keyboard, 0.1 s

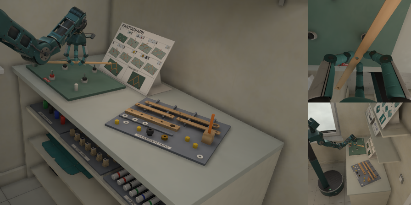R -323 494 1400, 0 100 0, 24 0 -97, 27, tips 0 -24 153, 17 10 152, -19 11 152. Base. Camera 1393, 5 43 90, 99 -12 0

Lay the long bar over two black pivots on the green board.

> x15 B 0 0 2.0
